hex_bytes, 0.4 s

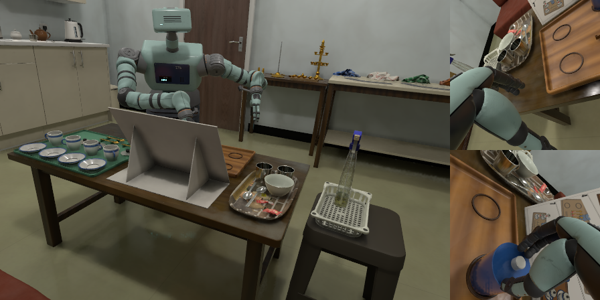R -107 410 1107, 1 100 -4, 59 -4 -80, 39, tips 13 10 104, 18 61 105, 3 62 105. L 165 333 1351, 0 100 0, -11 0 99, 81, tips 13 11 103, 18 -89 104, 3 -89 105. Base. Camera 497, 2 36 93, 100 -6 0

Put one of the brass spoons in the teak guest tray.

7A17836697FF80D700A6B7FF8618037FD7FD7FE8007FC7FD800800800800800800000800800800800800800800800800800800800
